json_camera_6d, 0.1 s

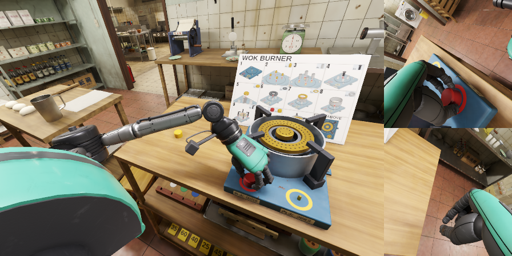R 569 134 170, 9 81 58, 68 -48 56, 0, tips 15 38 124, 16 55 126, 6 44 74, -10 40 66, -21 39 60. L 161 142 455, 27 72 65, -67 -35 66, 25, tips 15 -24 124, 24 -64 125, 2 -65 124, -10 -43 56, -22 -42 51. Base. Head 43 30. Camera 446, -10 -80 -58
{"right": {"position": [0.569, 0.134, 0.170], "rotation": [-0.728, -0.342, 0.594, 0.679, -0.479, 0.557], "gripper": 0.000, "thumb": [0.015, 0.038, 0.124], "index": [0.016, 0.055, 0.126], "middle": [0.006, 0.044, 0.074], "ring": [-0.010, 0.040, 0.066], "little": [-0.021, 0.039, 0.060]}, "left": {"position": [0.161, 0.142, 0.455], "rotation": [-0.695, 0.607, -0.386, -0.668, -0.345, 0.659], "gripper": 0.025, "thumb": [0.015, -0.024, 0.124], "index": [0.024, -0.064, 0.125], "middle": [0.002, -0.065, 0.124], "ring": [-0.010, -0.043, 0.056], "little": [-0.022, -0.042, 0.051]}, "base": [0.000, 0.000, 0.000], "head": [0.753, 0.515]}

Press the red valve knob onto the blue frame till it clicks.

{"right": {"position": [0.569, 0.134, 0.170], "rotation": [-0.728, -0.342, 0.594, 0.679, -0.479, 0.557], "gripper": 0.000, "thumb": [0.015, 0.038, 0.124], "index": [0.016, 0.055, 0.126], "middle": [0.006, 0.044, 0.075], "ring": [-0.010, 0.040, 0.067], "little": [-0.021, 0.039, 0.060]}, "left": {"position": [0.161, 0.142, 0.454], "rotation": [-0.694, 0.608, -0.386, -0.670, -0.349, 0.655], "gripper": 0.011, "thumb": [0.016, -0.059, 0.111], "index": [0.021, -0.048, 0.120], "middle": [0.005, -0.049, 0.118], "ring": [-0.011, -0.043, 0.056], "little": [-0.022, -0.042, 0.051]}, "base": [0.000, 0.000, 0.000], "head": [0.753, 0.515]}
